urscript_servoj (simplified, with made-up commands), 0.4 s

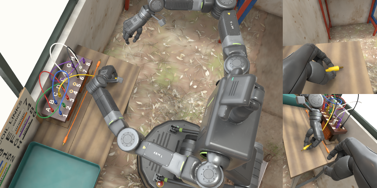R joints 74 72 -72 94 115 -53 -30, 492 -310 157, -5 24 -97, 71 69 14, 8, tips 15 30 124, 15 64 126, 7 43 74, -10 40 66, -21 39 59. L joints 72 -6 -81 38 108 -57 -32, 510 -159 19, -38 -15 -91, -37 93 0, 2, tips 14 -34 125, 16 -57 126, 6 -44 66, -10 -40 58, -21 -41 53. Torso joints 256. Base. Camera 341 439 1509, 1 -35 -94, -94 -32 10
right: servoj([1.2838, 1.2500, -1.2505, 1.6400, 2.0113, -0.9317, -0.5271])
right: rq_move(233)
right: set_thumb([0.015, 0.030, 0.124])
right: set_index([0.015, 0.064, 0.126])
right: set_middle([0.007, 0.043, 0.074])
right: set_ring([-0.010, 0.040, 0.066])
right: set_little([-0.021, 0.039, 0.059])
left: servoj([1.2572, -0.1074, -1.4185, 0.6597, 1.8904, -0.9914, -0.5509])
left: rq_move(251)
left: set_thumb([0.014, -0.034, 0.125])
left: set_index([0.016, -0.057, 0.126])
left: set_middle([0.006, -0.044, 0.066])
left: set_ring([-0.010, -0.040, 0.058])
left: set_little([-0.021, -0.041, 0.053])
set_torso([0.256])
set_base([0.000, 0.000, 0.0000])

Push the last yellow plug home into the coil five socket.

right: set_index([0.015, 0.065, 0.126])
right: set_middle([0.007, 0.043, 0.073])
right: set_ring([-0.010, 0.040, 0.065])
left: servoj([1.3537, 0.0445, -1.4839, 1.0265, 1.7421, -0.9003, -0.3469])
left: rq_move(254)
left: set_thumb([0.016, -0.046, 0.121])
left: set_index([0.018, -0.045, 0.122])
left: set_middle([0.006, -0.045, 0.063])
left: set_ring([-0.010, -0.041, 0.056])
left: set_little([-0.021, -0.041, 0.052])
set_base([0.000, 0.000, -0.0004])
